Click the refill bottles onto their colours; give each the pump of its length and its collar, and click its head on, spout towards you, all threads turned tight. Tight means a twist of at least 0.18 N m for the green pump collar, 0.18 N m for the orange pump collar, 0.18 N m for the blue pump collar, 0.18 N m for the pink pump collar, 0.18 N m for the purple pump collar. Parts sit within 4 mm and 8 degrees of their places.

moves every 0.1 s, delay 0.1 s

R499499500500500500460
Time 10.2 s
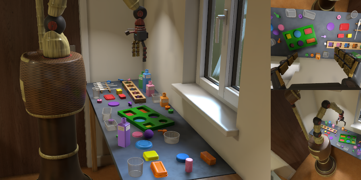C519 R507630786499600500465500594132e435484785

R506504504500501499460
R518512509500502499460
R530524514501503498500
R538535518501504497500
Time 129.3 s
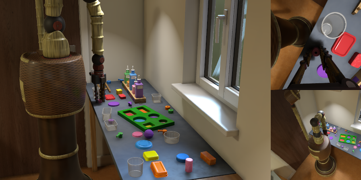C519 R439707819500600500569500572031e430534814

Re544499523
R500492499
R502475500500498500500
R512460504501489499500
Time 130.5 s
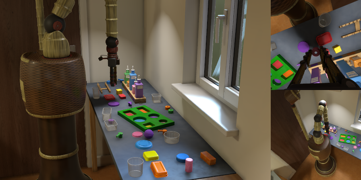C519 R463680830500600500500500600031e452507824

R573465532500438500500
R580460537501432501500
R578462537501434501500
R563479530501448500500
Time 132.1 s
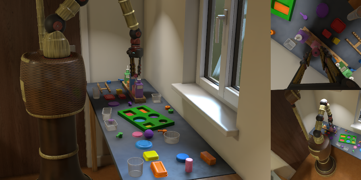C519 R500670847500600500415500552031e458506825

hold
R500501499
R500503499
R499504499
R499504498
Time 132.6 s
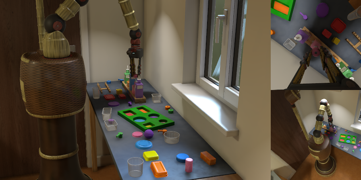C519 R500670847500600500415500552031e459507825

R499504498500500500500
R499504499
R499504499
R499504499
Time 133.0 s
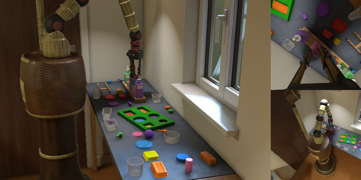C519 R500673847500600500415500552031e460509826

R500504499
R500504499
R499505498
R499505498
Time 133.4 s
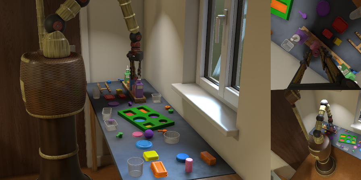C519 R500675847500600500415500552031e461510827

R499507499
R500505500
R500503500
R499504499
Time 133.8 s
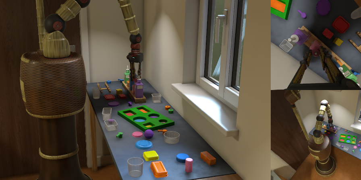C519 R500678847500600500415500552031e462513827

R499504499
R500505499
R500502499
hold
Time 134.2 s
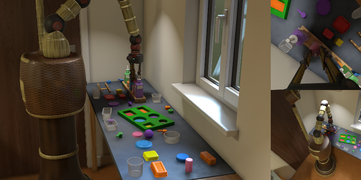C519 R500680847500600500415500552031e463514828

hold
R500502499500523500500
R500502499500547500500
R500502499501557500500
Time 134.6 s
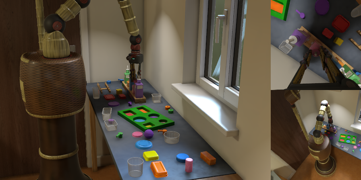C519 R500680847500600499422500562031e463514828

R500502499501558500500
R500502500501558500500
R500502500501558499500
R500502500501558499500
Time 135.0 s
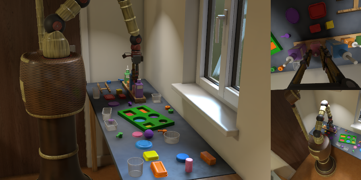C519 R500680847499600499494501600031e463514828

R500502500501558499500
R500502500501558499500
R500502500501558499500
R500502500501558499500
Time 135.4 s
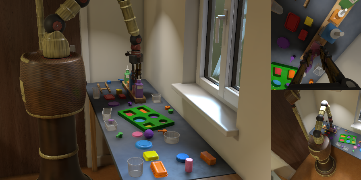C519 R500680846499600499571501571031e463515828

R500502500501558499500
R500502500500558499500
R500502500500558499500
R500502500500558499500
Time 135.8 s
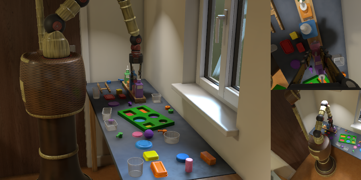C519 R500680846499600499600501494031e463515827

R501502500500555499510
R501502500500535499509
R501502500500513499500
hold
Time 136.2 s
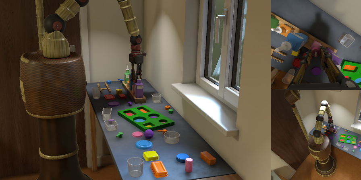C519 R500680846499600499572500430031e463515827

hold
hold
hold
hold
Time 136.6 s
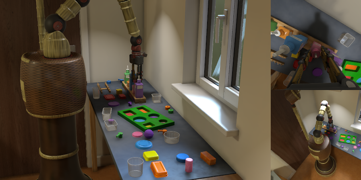C519 R501681847499600499570500429040e463515828

hold
hold
hold
hold
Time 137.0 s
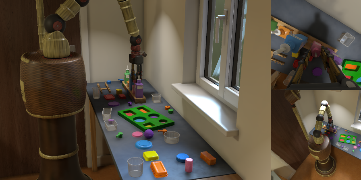C519 R500681847500600499570500429040e463515828

hold
R498497498
hold
hold
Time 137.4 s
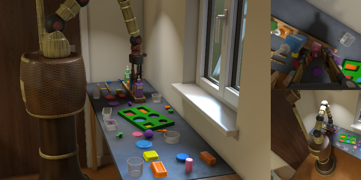C519 R500681847500600499570500429040e463515828

hold
R500498499500476500500
R499498499500452500500
R499498499500442500500
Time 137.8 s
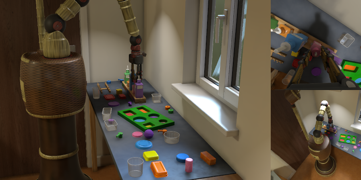C519 R500681847500600499579500438040e463515828

R499498499500441500500
R500498499500441500500
R499499499500441500500
R499499498500441501500
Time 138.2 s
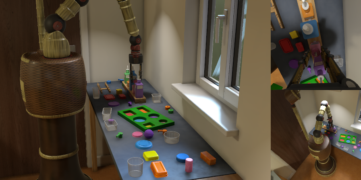C519 R500680847500600499598500520040e462515828

R499499498500441501500
R500498499500441500500
R499498499500441500500
R499498499500441500500
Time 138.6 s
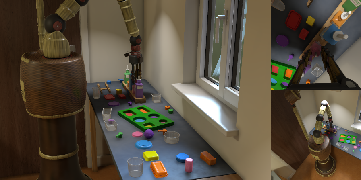C519 R500681847500600499548501588040e462515827

R500499499500441500500
R500499499500441500500
R499498499500441500500
R499498498500441500500
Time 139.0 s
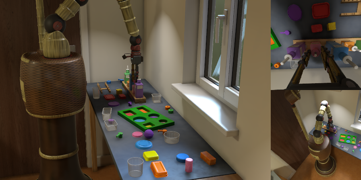C519 R500681847500600500463500593040e462515827

R500498499500441500500
R500498499500441500500
R499498499500441500500
R499499498500441500500
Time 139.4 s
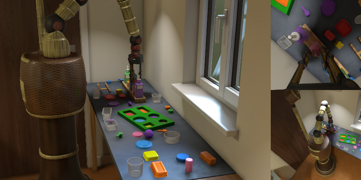C519 R500680847500600500405500532040e462515827

R499499499500441500500
R499499499500442500500
R499498499500441500500
R499498499500441500500
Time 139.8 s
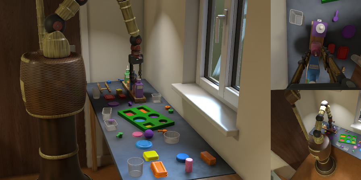C519 R500681847500600500415499448040e462515827

R500498499500441500500
R500499499500441500500
R499498499500445500485
R499498499500465500500
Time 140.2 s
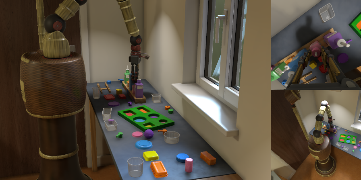C519 R500681847499600499485499401040e462516827

hold
R499499498
hold
hold
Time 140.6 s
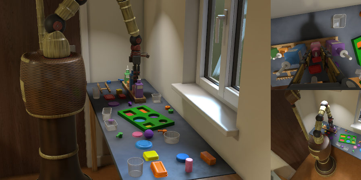C519 R500680847500600499516499401032e462515827

hold
R499499499500500500492
hold
hold
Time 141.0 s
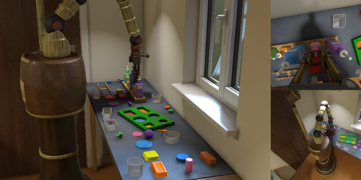C519 R500680847500600499516499401031e462515827

R499499499500524500504
R499499499501548500500
R499499499501558499500
R499499499500559500500
